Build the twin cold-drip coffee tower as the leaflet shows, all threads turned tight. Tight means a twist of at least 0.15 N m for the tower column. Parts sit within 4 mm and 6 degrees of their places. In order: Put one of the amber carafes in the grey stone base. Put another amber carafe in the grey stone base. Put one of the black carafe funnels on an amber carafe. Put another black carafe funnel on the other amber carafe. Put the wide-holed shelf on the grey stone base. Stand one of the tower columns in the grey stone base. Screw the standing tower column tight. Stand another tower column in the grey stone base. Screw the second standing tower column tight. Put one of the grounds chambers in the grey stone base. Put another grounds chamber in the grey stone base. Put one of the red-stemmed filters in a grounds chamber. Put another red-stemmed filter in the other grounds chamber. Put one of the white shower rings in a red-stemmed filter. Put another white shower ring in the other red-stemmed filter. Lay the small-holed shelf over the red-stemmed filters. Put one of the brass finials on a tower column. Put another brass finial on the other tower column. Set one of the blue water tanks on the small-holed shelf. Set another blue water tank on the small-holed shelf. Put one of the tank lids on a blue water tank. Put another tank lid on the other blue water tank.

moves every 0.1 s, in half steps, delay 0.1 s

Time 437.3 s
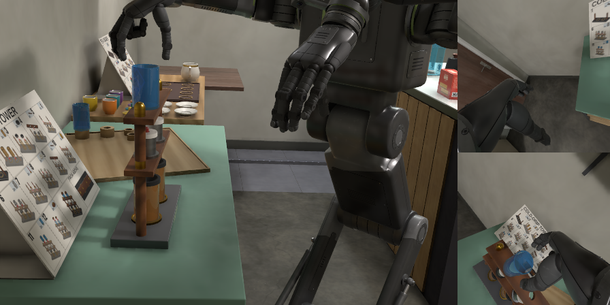C519 R460537510500600500408500462074t515502624i524591625m506591625r490541564l478540557e461504595 L532548439500600500569500572096t515512623i521394624m504394625r487393622l472396602e628492447

R489506528l501500501
R489504528500502500500r500499501
R488504526
R488506526l500499501
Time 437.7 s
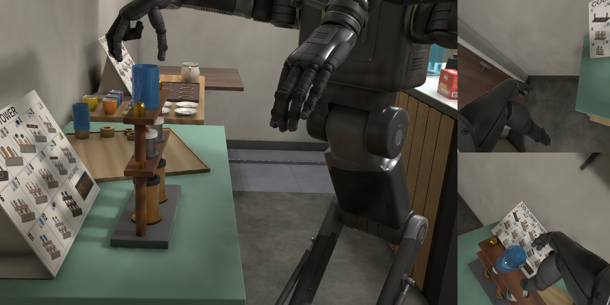C519 R457538516500600500407500462074t515502624i524591625m506591625r490541566l479540559e460506601 L532548439500600500569500572096t515512623i521394624m504394625r487393622l472396602e628492447

R491508528
R489506528
R489506528
R488506526500502500500
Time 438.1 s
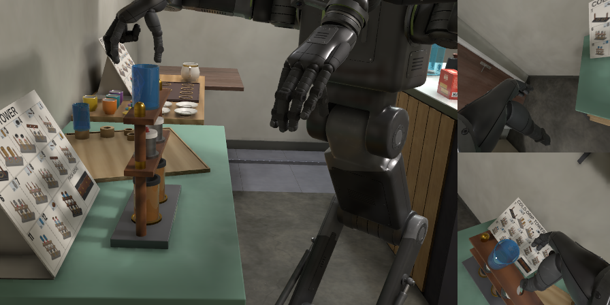C519 R454540522500600500407500463074t515502624i524591625m506591625r490540566l478539560e460507607 L532548439500600500569500572096t515512623i521394624m504394625r487393622l472396602e628492447

R488506526
R487508532
R479514550500502500500
R469520571e515506572
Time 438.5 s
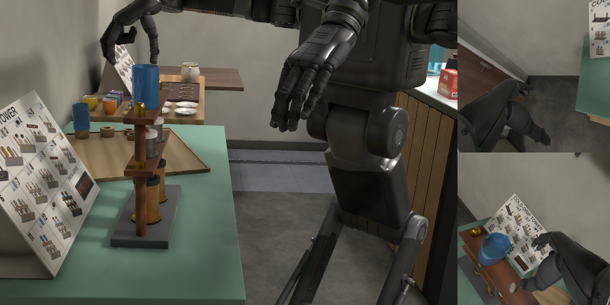C519 R451542528500600500407500463074t515502624i524591625m506591625r490540566l478539560e461509614 L532548439500600500569500572096t515512623i521394624m504394625r487393622l472396602e628492447

R460526585500504500500
R456528593
R456530595500502500500
R456528593500504500500
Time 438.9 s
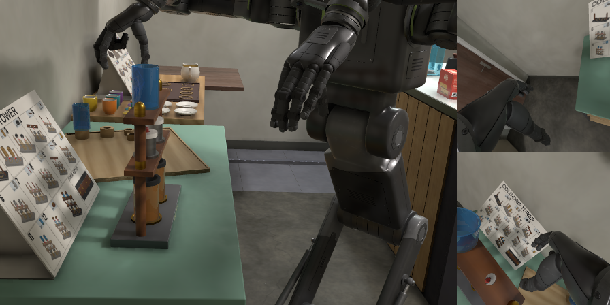C519 R442548545500600500406500466074t515502624i524591625m506591625r490540566l478539560e465512632 L532548439500600500569500572096t515512623i521394624m504394625r487393622l472396602e628492447

R456530593
R456528593500504502500
R456528595500504502500
R456530595500506500500
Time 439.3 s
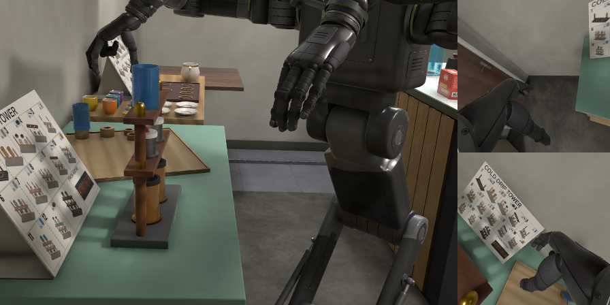C519 R432555565500600500405500468074t515502624i524591625m506591625r490540566l478539560e475514650 L532548439500600500569500572096t515512623i521394624m504394625r487393622l472396602e628492447

R456530593500508500500
R456530593500510500500
R456530593500512500500
R456530593500516500500
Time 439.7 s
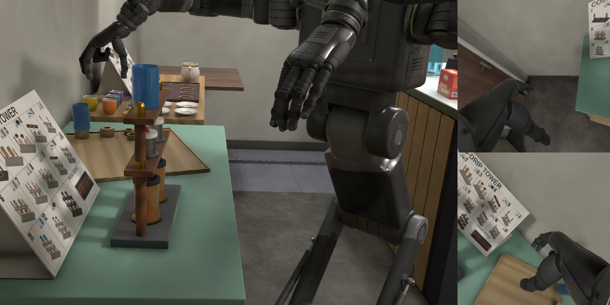C519 R422562585500600500404500473074t515502624i524591625m506591625r490540566l478539560e484514661 L532548439500600500569500572096t515512623i521394624m504394625r487393622l472396602e628492447

R456530593500518502500
R458530591502520502500
R456530591502522500500e514502514
R456530591500524500500e508504508
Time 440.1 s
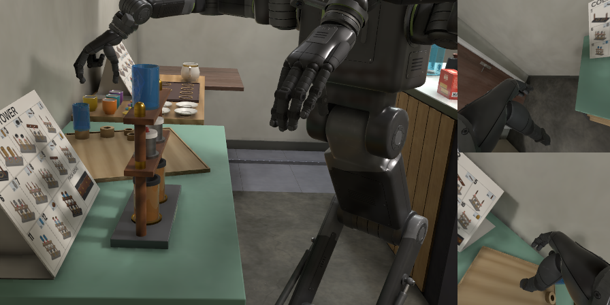C519 R412569606500600500401500486074t515502624i524591625m506591625r490540566l478539560e490513666 L532548439500600500569500572096t515512623i521394624m504394625r487393622l472396602e628492447

R456530591500524502500e506504506
R458530591500522502500
R456530591500522500500
R456530591500524500500
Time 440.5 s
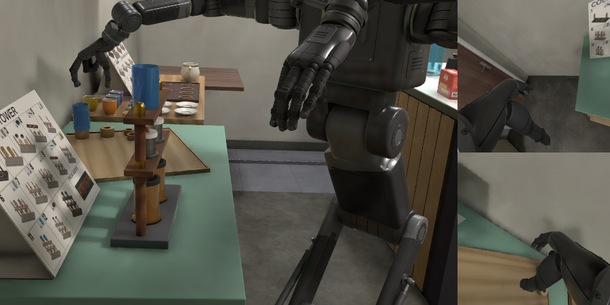C519 R402576625500600500400500503074t515502624i524591625m506591625r490540566l478539560e492513667 L532548439500600500569500572096t515512623i521394624m504394625r487393622l472396602e628492447

R456530589500524502500
R456530591502524502500
R456530591502522502500
R456530589500522500500
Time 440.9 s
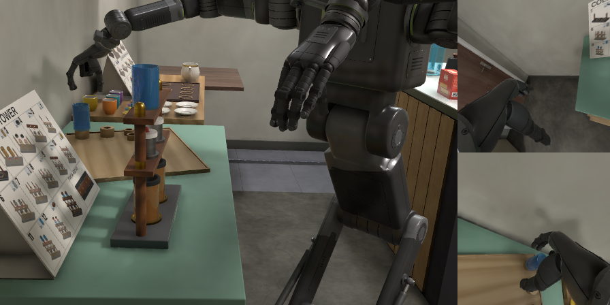C519 R392583646500600500402500521074t515502624i524591625m506591625r490540566l478539560e488514664 L532548439500600500569500572096t515512623i521394624m504394625r487393622l472396602e628492447

R461528577500520500500
R469526563502518502500
R479528542502512502500
R488530524500506502500
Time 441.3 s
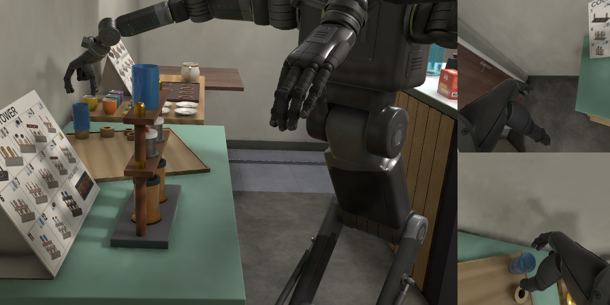C519 R383590663501600500406501535074t515502624i524591625m506591625r490540566l478539560e480516657 L532548439500600500569500572096t515512623i521394624m504394625r487393622l472396602e628492447

R496522510
R500512504502502500500
R502504500
hold
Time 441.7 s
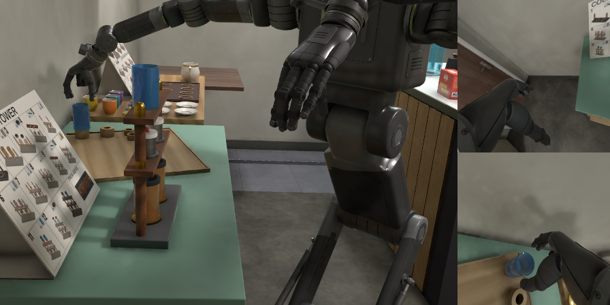C519 R381596667500600500407500538074t515502624i524591625m506591625r490540566l478539560e477519653 L532548439500600500569500572096t515512623i521394624m504394625r487393622l472396602e628492447

hold
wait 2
R504496496
R504496494
hold
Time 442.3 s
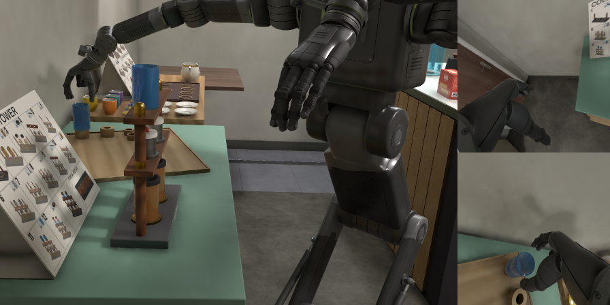C519 R381596666500600500407500538074t515502624i524591625m506591625r490540566l478539560e477519652 L532548439500600500569500573096t515512623i521394624m504394625r487393622l472396602e628492447

R502496496
hold
hold
R502514500
R502530500
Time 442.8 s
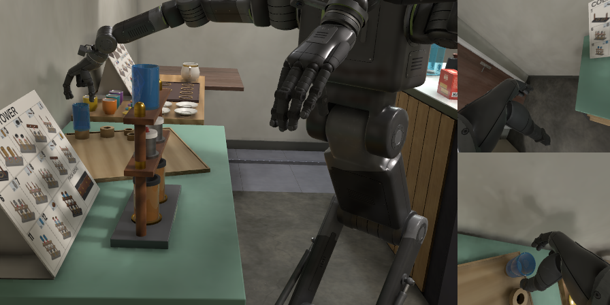C519 R381596666500600500408500538074t515502624i524591625m506591625r490540566l478539560e477519652 L532548439500600500569500572096t515512623i521394624m504394625r487393622l472396602e628492447

R502538498
R504538500
R504528500
R502514500
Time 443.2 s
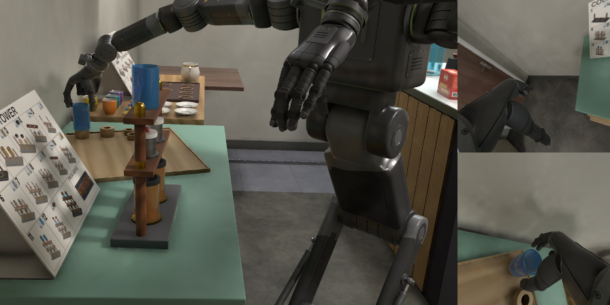C519 R381604666501600500407500538074t515502624i524591625m506591625r490540566l478539560e474522649 L532548439500600500569500572096t515512623i521394624m504394625r487393622l472396602e628492447

hold
hold
hold
Rt500505500i500494500m500495500
